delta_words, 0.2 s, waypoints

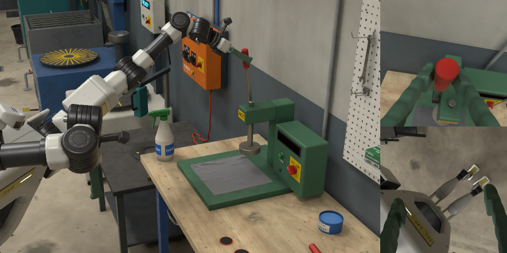R -282 682 1192, -14 85 51, 39 52 -76, 124. L 224 628 2039, 78 56 29, 35 0 -94, 27. Camera 2064, -1 42 91, 100 1 0

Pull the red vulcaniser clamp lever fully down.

R left 1 L left 4 down 2 near 2 tipaway 0 close 8
